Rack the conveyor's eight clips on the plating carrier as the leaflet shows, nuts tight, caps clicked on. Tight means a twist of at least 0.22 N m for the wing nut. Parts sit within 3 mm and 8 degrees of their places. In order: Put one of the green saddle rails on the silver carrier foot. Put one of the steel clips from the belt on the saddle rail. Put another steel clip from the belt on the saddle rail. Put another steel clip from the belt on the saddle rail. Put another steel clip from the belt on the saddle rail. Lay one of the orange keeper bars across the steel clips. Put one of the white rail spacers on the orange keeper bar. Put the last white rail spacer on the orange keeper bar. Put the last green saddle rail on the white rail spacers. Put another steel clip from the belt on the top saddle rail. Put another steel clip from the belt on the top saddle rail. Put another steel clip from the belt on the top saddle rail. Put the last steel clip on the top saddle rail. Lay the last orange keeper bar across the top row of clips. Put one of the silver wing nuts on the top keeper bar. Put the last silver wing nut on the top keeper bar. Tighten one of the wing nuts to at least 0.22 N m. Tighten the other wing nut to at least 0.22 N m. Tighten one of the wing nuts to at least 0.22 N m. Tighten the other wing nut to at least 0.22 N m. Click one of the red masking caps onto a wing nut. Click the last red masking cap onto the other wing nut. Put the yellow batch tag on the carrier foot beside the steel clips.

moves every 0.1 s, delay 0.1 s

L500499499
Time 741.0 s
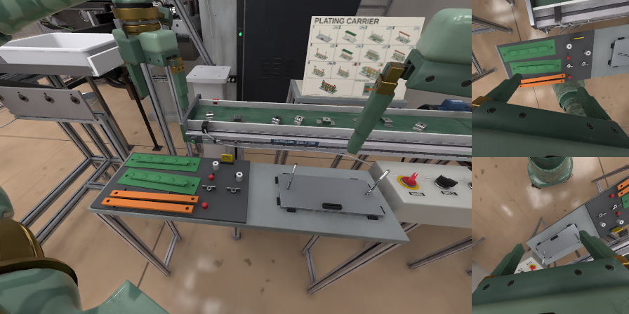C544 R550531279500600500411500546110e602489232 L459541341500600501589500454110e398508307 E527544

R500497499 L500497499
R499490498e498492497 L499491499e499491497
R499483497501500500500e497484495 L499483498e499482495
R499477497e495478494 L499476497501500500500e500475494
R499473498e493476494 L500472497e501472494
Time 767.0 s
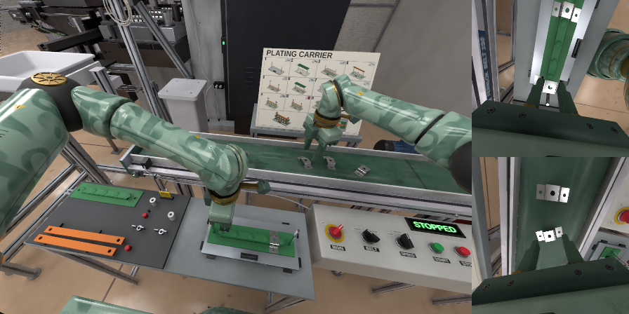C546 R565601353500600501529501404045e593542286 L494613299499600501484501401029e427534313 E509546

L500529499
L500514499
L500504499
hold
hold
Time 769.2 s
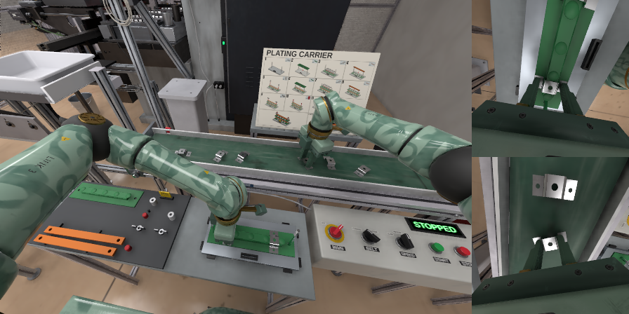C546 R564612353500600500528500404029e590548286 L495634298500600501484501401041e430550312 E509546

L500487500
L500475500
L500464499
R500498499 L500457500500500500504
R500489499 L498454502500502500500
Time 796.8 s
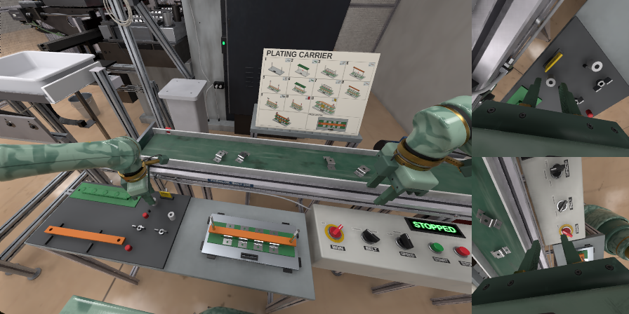C546 R590593307500600500483500401041e631540247 L427629327500600501535501406036e377544282 E509546

L500513499
L500508500500500500500
L500503500500500500464
hold
L500499499
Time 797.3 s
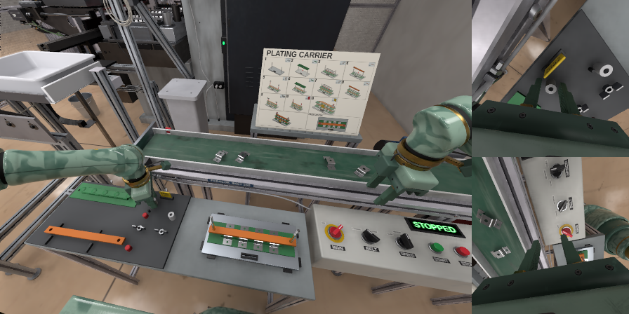C546 R590593307500600500483500401041e631540247 L427635327499600501535501406020e378547283 E509546

hold
L500497500
L500489500
L500479500
L504471498
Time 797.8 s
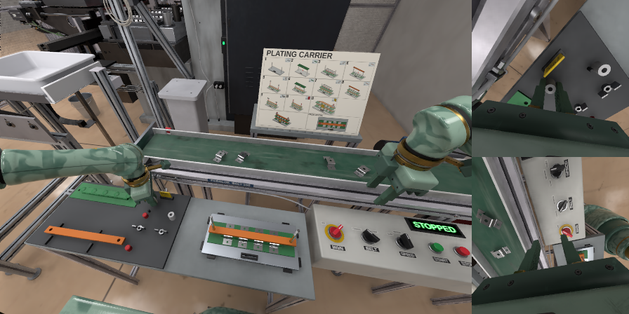C546 R590593307500600500483500401041e631540247 L427633326500600501535501407019e378546283 E509546

L512467496
L526468492e506487510
L540471488
L549474486
L554476484499500500500
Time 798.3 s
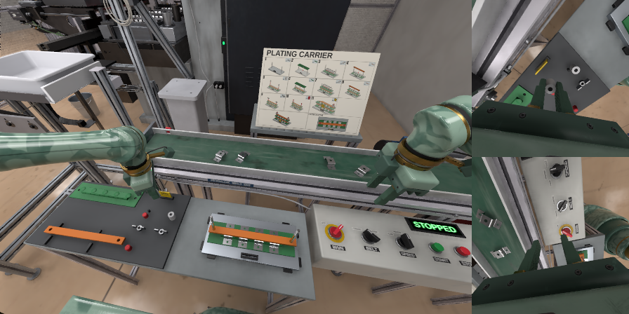C546 R590593306500600500483500401041e631540247 L437616323500600502536502407019e379539285 E509546

L556479483
L556481483
L557483483
L557484483
L557486483
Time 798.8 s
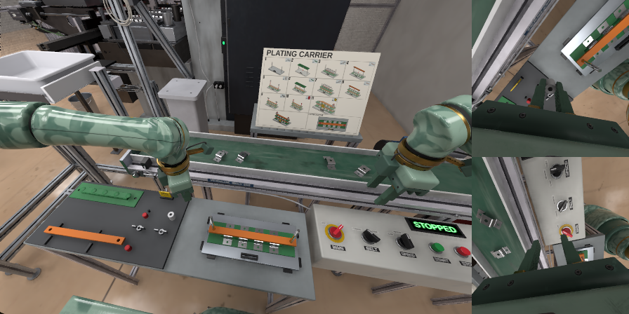C546 R590593306500600500483500401041e631540247 L468605315500600501536501407019e398534302 E509546

L558488483
L559490483
L559491483
L559494483
L560496483
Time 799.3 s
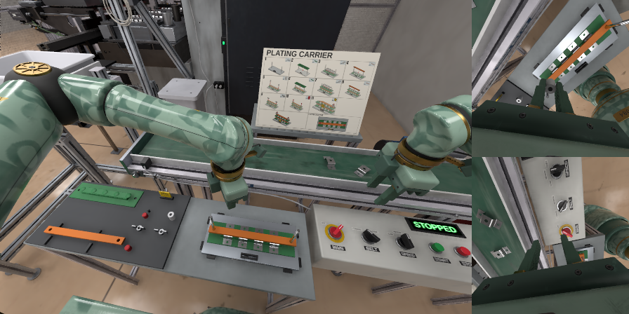C546 R590593306500600500483500401041e631540247 L499599305500600501536501407019e429528313 E509546

L560499483
L559502483
L557506483
L554508485
L541508488
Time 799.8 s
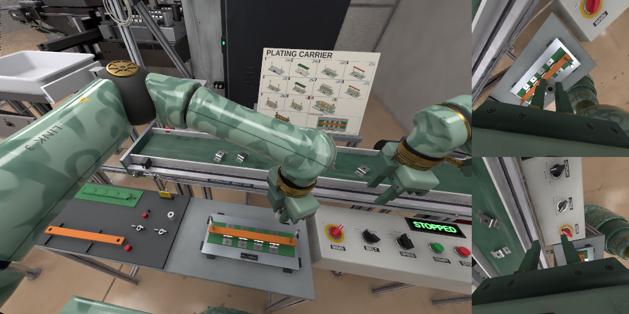C546 R590593306500600500483500401041e630540247 L531600296499600501536501407019e462528311 E509546

L527506492
L513503497
hold
L500500501
hold
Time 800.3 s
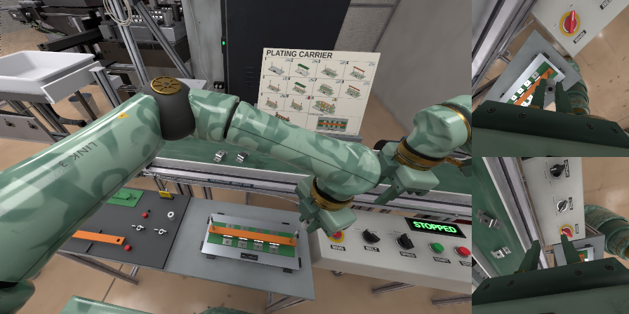C546 R590593306500600500483500401041e631540247 L544602292501600501536501407019e474531306 E509546

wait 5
L499500500
hold
hold
hold
L492502497
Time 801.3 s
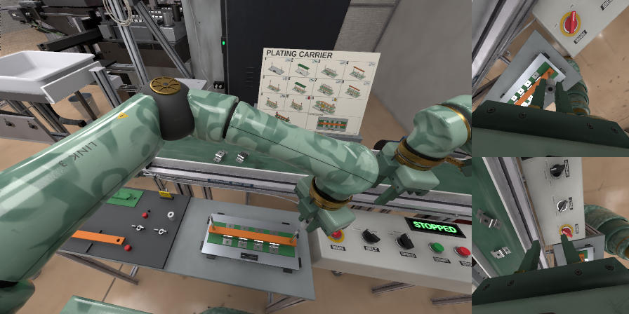C546 R590593306500600500483500401041e631540247 L544602292501600501536501407019e474531306 E509546

L486505495
L489506496
L496507498
L500508499
L501507499
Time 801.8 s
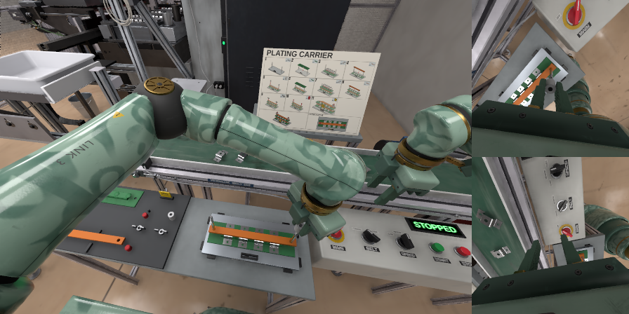C546 R590593306500600500483500401041e631540247 L540605291501600501536501407019e471532307 E509546

L500507500
hold
hold
hold
hold
L501499500
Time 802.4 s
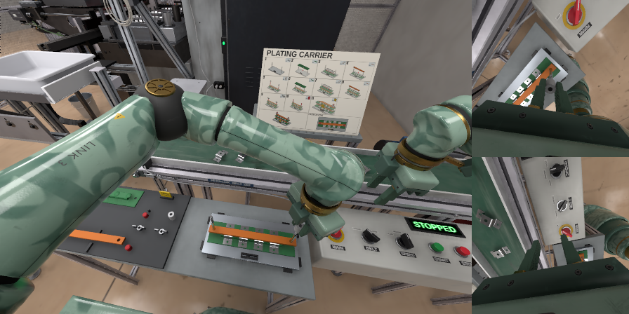C546 R590593307500600500483500401041e631540247 L540605291501600501536500407019e472533308 E509546

L502493500
L508490502
L512492504
L509496503
hold
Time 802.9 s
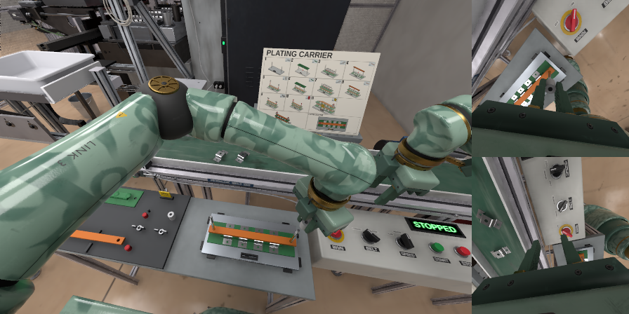C546 R590593306500600500483500401041e631540247 L544602293500600501536500407019e474531306 E509546

hold
hold
hold
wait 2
L492502497501500499500
L487505494e489504505
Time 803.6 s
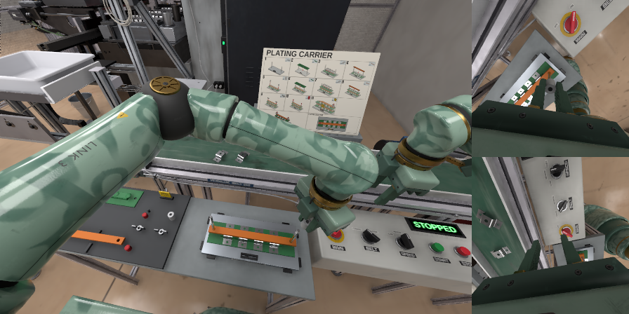C546 R590593306500600500483500401041e630540247 L544602293501600501536501407019e474531306 E509546

L490507495500500499500
L496508498
L500508499
L500507499
hold
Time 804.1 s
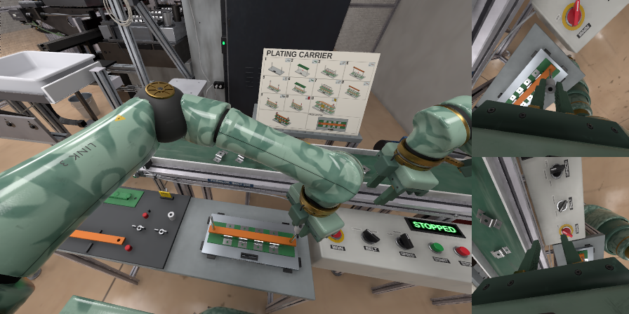C546 R590593307500600500483500401041e630540247 L540606291502600502536501407019e471534308 E509546

hold
hold
L500500500
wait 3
L500510500
L500520500
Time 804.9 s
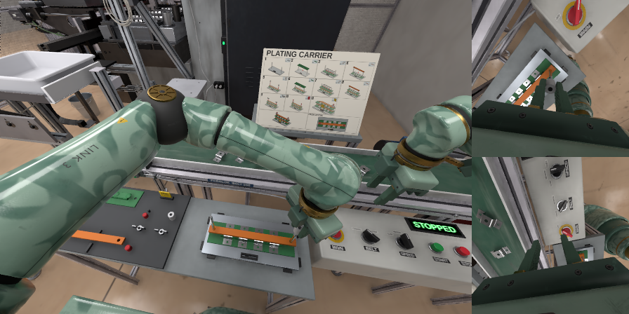C546 R590593307500600500483500401041e630540247 L540608291502600501536501407019e471535308 E509546

L499520499
L499514499
L500507499
L500502500
hold
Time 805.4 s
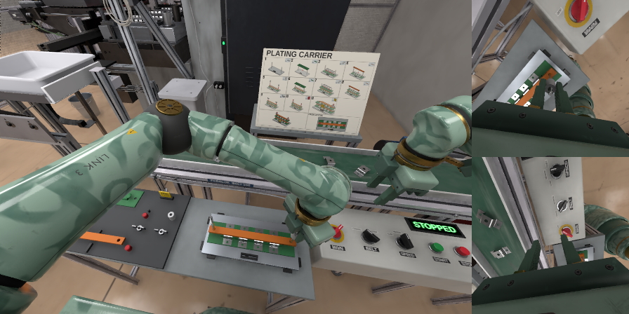C546 R590593307500600500483500401041e630540247 L540616291502600502536501407019e472540307 E509546

hold
hold
L499509500
L499518500
L500522500
L499520499
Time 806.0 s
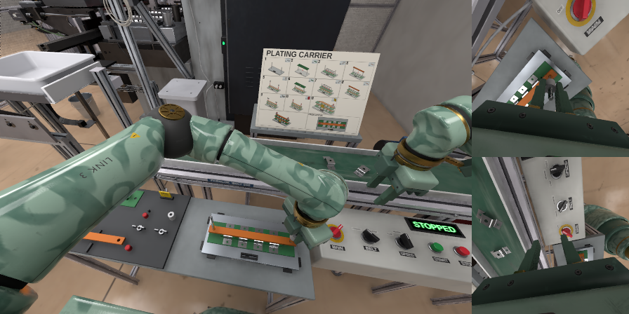C546 R590593307500600500483500401041e630540247 L540620291502600501536501407019e472543307 E509546

L499515499
L499510500
L499505500
L499502500500500500514
hold
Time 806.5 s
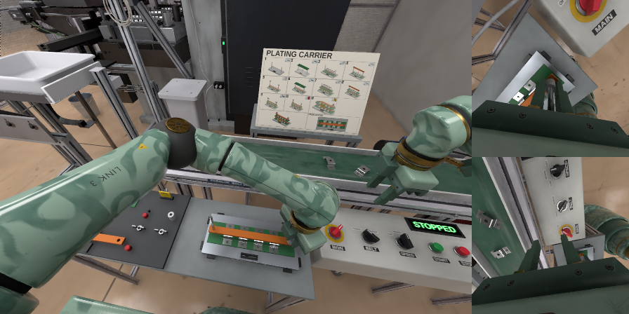C546 R590593307500600500483500401041e630540247 L540627291502600501536501407019e472548306 E509546

hold
hold
L500497499
L500486499
L500474500
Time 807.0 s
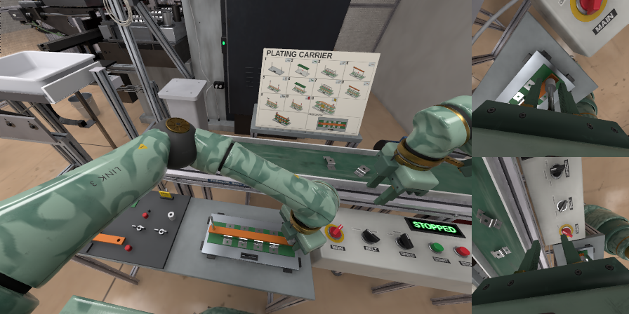C546 R590593307500600500483500401041e630540247 L540626291502600501536501407033e472548306 E509546

L500463500
L499457500500500500503
L496459501500501500500
L489466502500503501500
L473475506500506501500
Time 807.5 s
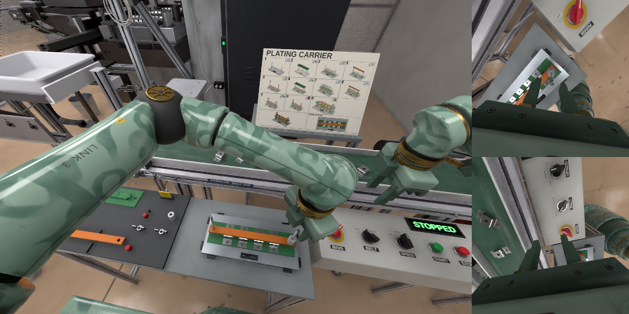C546 R590593307500600500483500401041e630540247 L539607292503600502535501406036e470535308 E509546

L457482510500510501500
L444489512499513500500
L438493514499515501500
L436498514500516501500e433506505
L436502514500516501500
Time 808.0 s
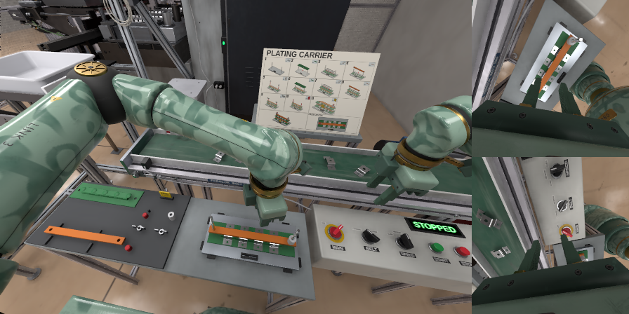C546 R590593307500600500483500401041e631540247 L513599298502600501514501401036e446529314 E509546

L435505514500516501500
L436508514500515502500
L436512514500515502500
L438515514500515501500
L439520513499515501500
